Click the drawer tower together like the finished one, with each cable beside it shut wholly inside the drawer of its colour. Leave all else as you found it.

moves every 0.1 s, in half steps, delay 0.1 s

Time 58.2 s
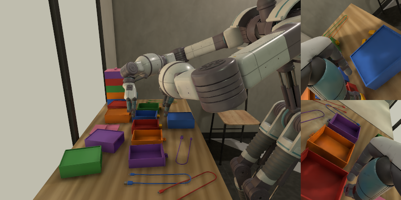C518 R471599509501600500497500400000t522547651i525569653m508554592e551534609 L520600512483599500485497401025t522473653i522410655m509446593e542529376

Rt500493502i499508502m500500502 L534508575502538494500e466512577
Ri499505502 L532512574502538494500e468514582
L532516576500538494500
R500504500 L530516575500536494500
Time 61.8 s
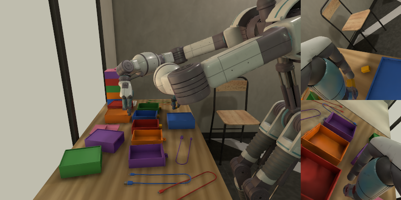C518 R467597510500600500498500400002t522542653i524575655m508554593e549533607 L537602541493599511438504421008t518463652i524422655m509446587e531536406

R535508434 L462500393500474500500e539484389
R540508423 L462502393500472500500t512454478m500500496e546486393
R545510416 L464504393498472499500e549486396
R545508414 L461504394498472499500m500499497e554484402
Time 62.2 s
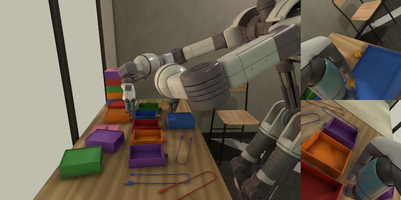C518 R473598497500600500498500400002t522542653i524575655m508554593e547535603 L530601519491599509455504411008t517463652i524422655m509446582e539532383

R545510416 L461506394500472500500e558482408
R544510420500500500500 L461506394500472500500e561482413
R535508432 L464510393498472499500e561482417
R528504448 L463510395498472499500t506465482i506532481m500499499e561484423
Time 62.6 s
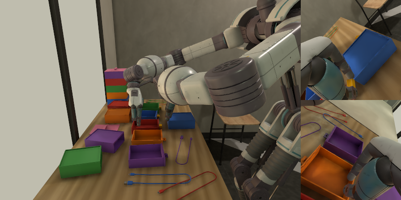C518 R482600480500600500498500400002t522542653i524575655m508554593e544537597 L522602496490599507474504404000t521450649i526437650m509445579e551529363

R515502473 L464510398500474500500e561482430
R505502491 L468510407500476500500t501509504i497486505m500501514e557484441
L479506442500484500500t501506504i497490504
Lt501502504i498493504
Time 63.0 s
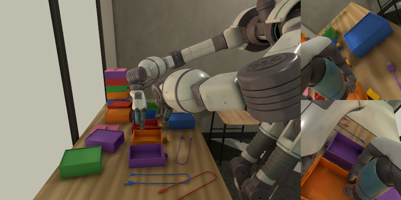C518 R486601472500600500498500400002t522542653i524575655m508554593e542538593 L515604475489599505493505400000t520450650i526437651m509445582e564525348

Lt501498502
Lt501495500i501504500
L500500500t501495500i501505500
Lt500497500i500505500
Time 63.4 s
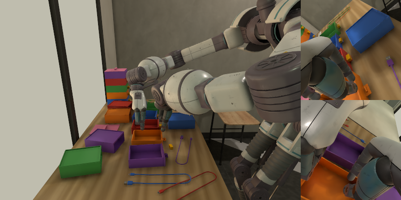C518 R486601473500600500498500400002t522542653i524575655m508554593e542538593 L513605473489599505496505400000t521452653i524430655m509446593e566525347

L503500499499498502500t500505500i499497500
L506504494498496512500t500509500i499493500
L511508487498494520500t500511500i499490500
L516510482497492528500t500512500i499489500
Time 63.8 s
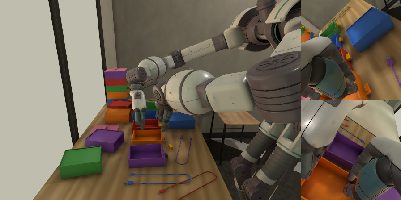C518 R486601472500600500498500400002t522542653i524575655m508554593e542538593 L514605472485599504497504400000t521454653i524430655m509446593e567525346

L520510479498490533500t500511500i499489500
L521510480499490535500t500511500i498489500
L520512479496488537500t500509500i499491500
L518514478496488537500
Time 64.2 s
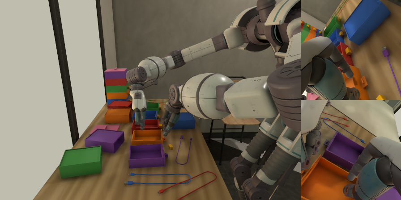C518 R486600472500600500498500400002t522542653i524575655m508554593e542538593 L516607468464593501503502400017t521468653i523416655m509446593e576527340

L517514480496490537500
L518514478496490537500t500501500
L518514478496488537500
L518514478496488537500
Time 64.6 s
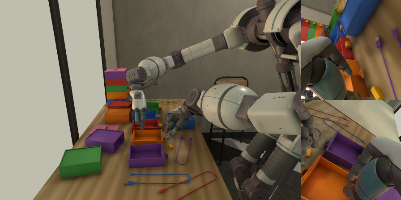C518 R486601472500600500498500400002t522542653i524575655m508554593e542538593 L519609463442581495511501401025t521473653i522410655m509446593e589537336

L518514478496488537500
L517518480496490537500e559544499
L515520482497490535500e552542502
L511522485497492528500
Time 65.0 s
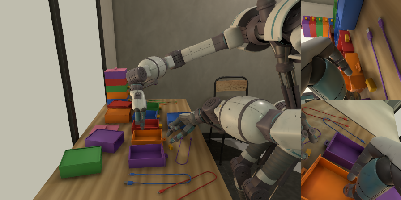C518 R486600472500600500498500400002t522542653i524575655m508554593e542538593 L522611459424564488519503402025t521474653i522410655m509446593e602546335

L510526489498494520500
L504528493497496514500
L501532496t500497500i500505500
L500532500t500494500i500507500
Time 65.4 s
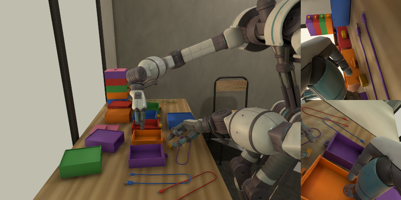C518 R486600472500600500498500400002t522542653i524575655m508554593e542538593 L523615456416551483523505403025t521474653i522410655m509446593e609553336

L500528500t500494500i500507500
Lt500495500i501507500
Lt500495500i501507500
L500500500t500496500i501507500
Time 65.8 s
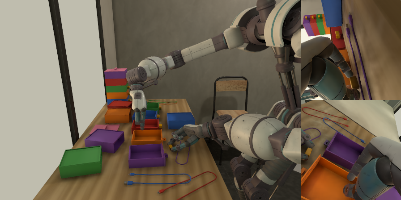C518 R486601472500600500498500400002t522542653i524575655m508554593e542538593 L523621456415551483523505403015t521467653i523418655m509446593e610556337

L500502500t500499499i500504499
Lt501490497i502512496m500500498
L500498500t502481494i503519493m500501496
L500488500501500496500t502475493i504523492
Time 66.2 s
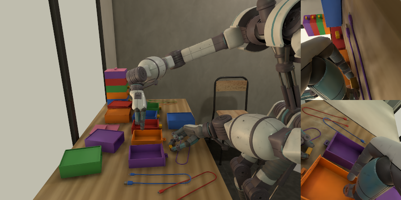C518 R486601472500600500498500400002t522542653i524575655m508554593e542538593 L523621456415551483523505403012t521467653i523423655m509446593e610556337

L499478502503500491500i504522492m500500496
L499478504504500482500m500500496
L498484506506500475500t503477493m500500496
L497490508509498467500t504477493m500500496
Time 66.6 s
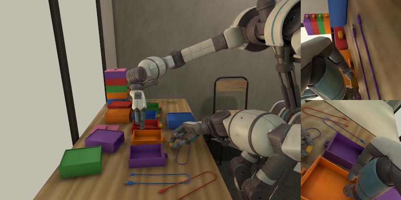C518 R486600472500600500498500400002t522542653i524575655m508554593e542538593 L523618456419556484523505403010t520465653i524423655m509446587e608553336

L497490509508500463500
L497488509508500463500m500500496
L497488508510500463500
L497492508511500461500m500500497e454456498
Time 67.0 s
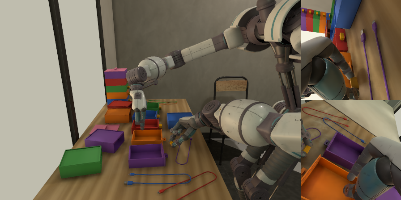C518 R486601472500600500498500400002t522542653i524575655m508554593e542538593 L524616458435575487525505403010t521465653i524423655m509446583e600546335

L496492507511500461500m500499498
L496492507508500463500
L497494508508500463500t504477493m500498498
L495496509510500463500
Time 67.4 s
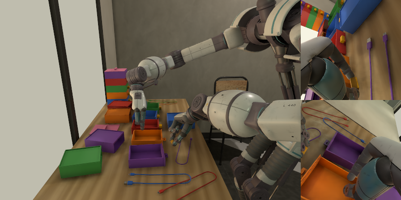C518 R486601472500600500498500400002t522542653i524575655m508554593e542538593 L524615460457590493526505404010t521465653i524423655m509445580e592538335

L495498509511500461500
L496500507509500461500
L496500507508500463500
L496504507510500463500
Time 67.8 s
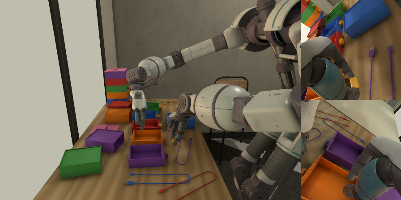C518 R486601472500600500498500400002t522542653i524575655m508554593e542538593 L525615462482598499527504404011t522465653i524423655m509444578e584532337

L495504509510500463500
L496506507508498463500e466494520
L497506509508498463500
L495506509510500463500
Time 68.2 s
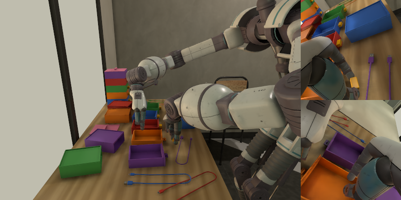C518 R486601472500600500498500400002t522542653i524575655m508554593e542538593 L525616464509599506528503404011t522465653i524423655m509444578e577530340

L497508508509500465500
L498506506508500471500
L499508504505500478500t503485496i502515495
L501514504502500488500t500496499i500504499
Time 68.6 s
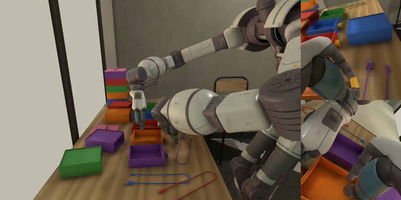C518 R486601472500600500498500400002t522542653i524575655m508554593e542538593 L525617466532594512529502404011t522465653i524423655m509444578e573534344

L499516502502500494500t500501500i500499500
L500512500501500498500
Lt500501500
Li500500499
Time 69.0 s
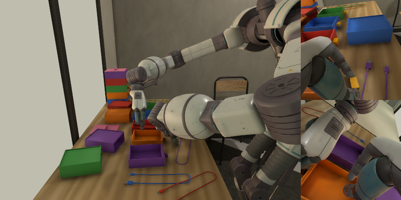C518 R486601472500600500498500400002t522542653i524575655m508554593e542538593 L526620466538592513529502404014t522467653i524421655m509444578e572536346

L500496500t500503500i500497500
L500482500t500507500i499490500m500501505
L500470500t500509500i498489500m500501507
L500466500t500505500i498493500m500500507e498478493
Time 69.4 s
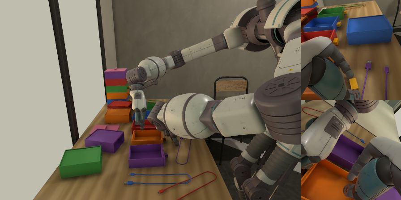C518 R486601472500600500498500400002t522542653i524575655m508554593e542538593 L526618466538592513529502404019t521470653i524417655m509444579e572536346

L500472500t500501500i499498500m500500507
L498482499t500498500m500500507
Lm499501506
Lm499500502
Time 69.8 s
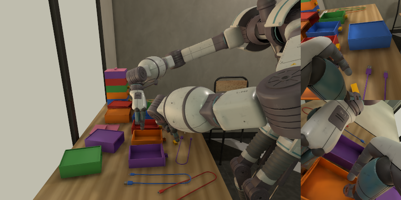C518 R486601472500600500498500400002t522542653i524575655m508554593e542537593 L526613466537592513529502404027t521475653i522410655m509445589e572532345

L500500500m500501502
Lm500500501
hold
L502500501
hold
L502500501
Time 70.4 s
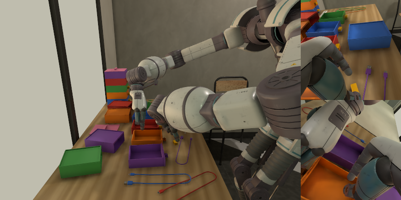C518 R486601472500600500498500400002t522542653i524575655m508554593e542537593 L526613466538592513529502404025t522474653i522410655m508446593e572532345

hold
hold
L503494499497500508500
R501498498 L504488495496500518500
L507484492493498527500
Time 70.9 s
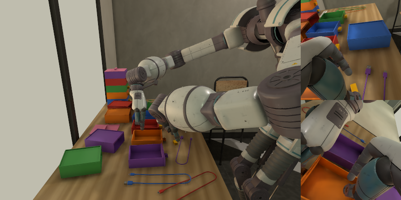C518 R486601472500600500498500400002t522542653i524575655m508554593e542538593 L526612466534593512529502404025t522474653i522410655m508446593e572532344

R503498499 L509482490492498531500
L512480489491500533500
L511480491491500535500
L509482490491500535500
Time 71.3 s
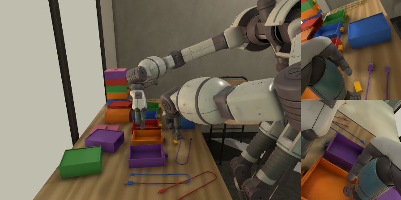C518 R486600472500600500498500400002t522542653i524575655m508554593e542537593 L527609463512599506529503404025t522474653i522410655m508446593e577527339

L509482490492500531500
L509484492496500526500
L506488494495498522500
L503494497e506496494
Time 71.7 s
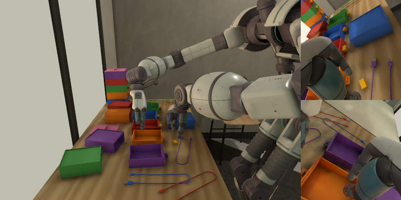C518 R486600472500600500498500400002t522542653i524575655m508554593e542537593 L528605462491600502529504404025t522474653i522410655m508446593e583525335

L500498500499500504500
hold
hold
R498520499 L503520511
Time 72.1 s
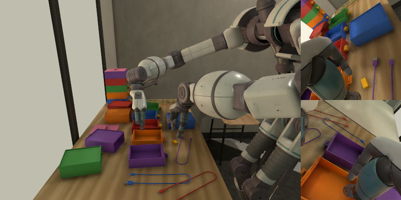C518 R486600472500600500498500400002t522542653i524575655m508554593e542538593 L528604461487599500529504404025t522474653i522410655m508446593e584524334

R496542499 L504540520500498500500
R496558501 L503548522
R492554499 L499540515
R496548499 L499534508
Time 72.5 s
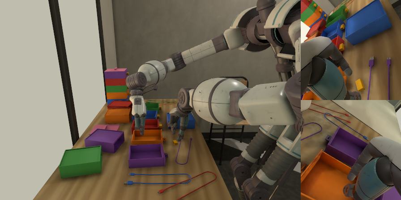C518 R485609472500600500498500400002t522542653i524575655m508554593e543541592 L528612465488599500530504405025t522474653i522410655m508446593e582529337

R498538499499500502500e504512493 L503532505t500499500i500502500
R500528500 L502530501t500495500i501505500
R500522500 L500528500i501506500
R503524499 L502520501t500496500i501506500
